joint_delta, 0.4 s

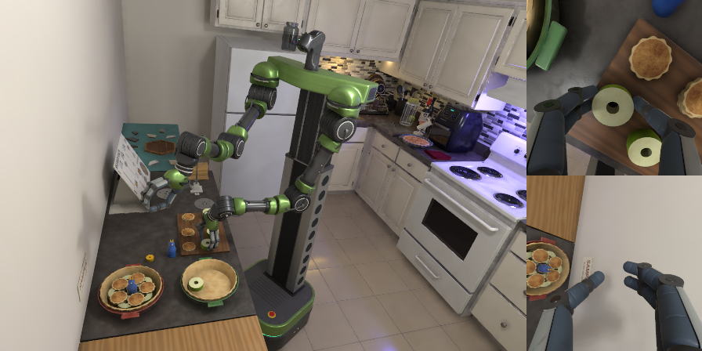R joints -23 62 55 -6 -96 23, 865 49 1281, 88 1 -48, 48 -6 87, 26, tips 0 -22 145, 12 21 147, -12 21 146. L joints -24 14 84 33 -76 106, 548 -35 898, 17 3 -99, -4 -100 -4, 49, tips 0 33 145, 12 -31 146, -12 -35 147. Torso joints 729. Camera 1327 875 1916, -68 -56 -47, -68 72 13

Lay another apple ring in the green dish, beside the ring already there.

R500500500500500500501t500499500i500501500m500500500 L537510542448515629485t500491498i500505500m500510499
